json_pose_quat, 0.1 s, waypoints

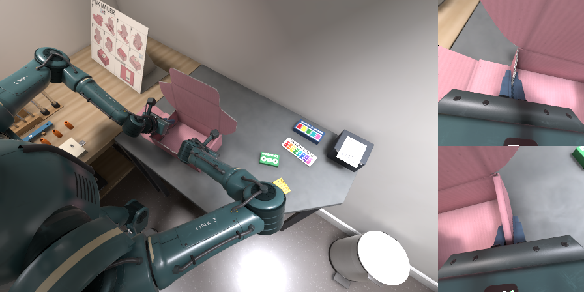R 480 -107 848, 52 2 -85, 3 -100 0, 10. L 495 124 863, 73 4 -69, 5 -100 0, 2. Base. Camera 176 -366 1594, 40 30 -87, 59 -81 0
{"right": {"position": [0.480, -0.107, 0.848], "rotation": [0.005, -0.962, -0.016, -0.272], "gripper": 0.010}, "left": {"position": [0.495, 0.124, 0.863], "rotation": [0.010, -0.918, -0.021, -0.396], "gripper": 0.002}, "base": [0.000, 0.000, 0.000]}

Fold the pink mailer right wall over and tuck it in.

{"right": {"position": [0.481, -0.107, 0.831], "rotation": [0.005, -0.959, -0.018, -0.282], "gripper": 0.009}, "left": {"position": [0.496, 0.123, 0.861], "rotation": [0.008, -0.910, -0.017, -0.414], "gripper": 0.000}}
